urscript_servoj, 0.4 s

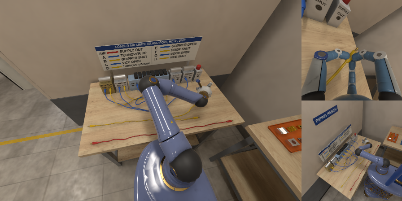R joints -18 73 -70 126 -12 -54 144, 506 -391 108, 65 -66 -37, -59 -75 30, 9, tips 0 -14 132, 8 4 129, -11 8 133. Torso joints 544. Base. Head -12 52. Camera 14 135 712, 60 -13 -79, -21 -98 0
servoj([-0.3082, 1.2678, -1.2163, 2.1980, -0.2024, -0.9340, 2.5071])
rq_move(240)
set_thumb([0.000, -0.014, 0.132])
set_index([0.008, 0.004, 0.129])
set_middle([-0.011, 0.008, 0.133])
set_torso([0.544])
set_base([0.000, 0.000, 0.0000])
set_head([-0.2092, 0.9067])

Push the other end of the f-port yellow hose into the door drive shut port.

servoj([-0.0508, 1.2490, -1.1856, 2.0036, -0.5216, -1.3664, 2.5520])
rq_move(255)
set_thumb([0.000, 0.001, 0.120])
set_index([0.002, 0.000, 0.126])
set_middle([0.007, -0.009, 0.112])
set_base([0.000, 0.000, -0.0001])
